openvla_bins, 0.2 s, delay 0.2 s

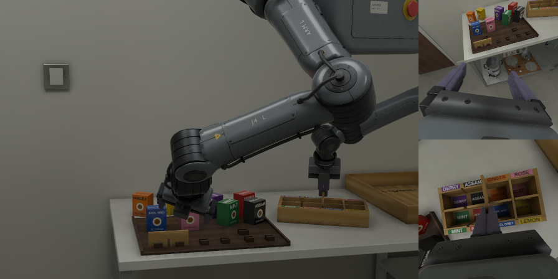R 362 163 1867, 8 78 62, 98 4 -18, 5. L -53 155 1301, -8 41 91, 95 32 -6, 94. Base. Camera 568, 1 -99 -17

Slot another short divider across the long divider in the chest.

128 132 129 130 128 127 0 128 128 128 128 128 128 255 128 128 128
